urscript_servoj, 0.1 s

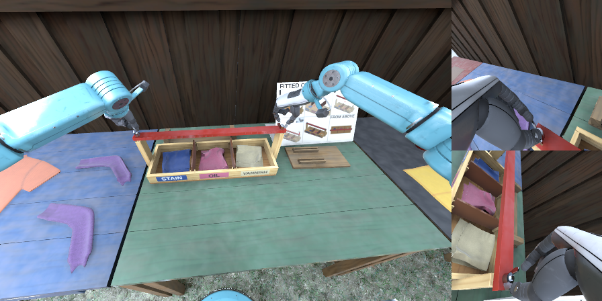R joints 85 46 -71 77 83 -59 -30, 635 -269 1022, 22 -16 -96, 60 80 0, 12, tips 15 28 124, 15 65 125, 6 43 74. L joints 87 38 -77 86 42 -92 110, 639 283 1022, 26 -14 -96, -48 -88 0, 6, tips 15 -32 123, 16 -62 124, 7 -43 73. Torso joints 316. Base. Head -5 45. Camera 146 -7 1374, 70 -6 -71, -9 -100 0
servoj([1.4880, 0.8082, -1.2401, 1.3514, 1.4541, -1.0285, -0.5304]) # right
rq_move(223) # right
set_thumb([0.015, 0.028, 0.124]) # right
set_index([0.015, 0.065, 0.125]) # right
set_middle([0.006, 0.043, 0.074]) # right
servoj([1.5198, 0.6698, -1.3459, 1.4969, 0.7286, -1.6078, 1.9230]) # left
rq_move(239) # left
set_thumb([0.015, -0.032, 0.123]) # left
set_index([0.016, -0.062, 0.124]) # left
set_middle([0.007, -0.043, 0.073]) # left
set_torso([0.316])
set_base([0.000, 0.000, 0.0000])
set_head([-0.0892, 0.7893])

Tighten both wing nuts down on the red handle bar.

servoj([1.4643, 0.7463, -1.1503, 1.1419, 1.7292, -1.1670, -1.1957]) # right
set_thumb([0.015, 0.027, 0.124]) # right
set_index([0.015, 0.066, 0.125]) # right
set_middle([0.006, 0.044, 0.075]) # right
servoj([1.5210, 0.4932, -1.3297, 1.3051, 0.6762, -1.8567, 2.2562]) # left
rq_move(224) # left
set_thumb([0.015, -0.027, 0.124]) # left
set_index([0.015, -0.066, 0.125]) # left
set_middle([0.006, -0.043, 0.074]) # left
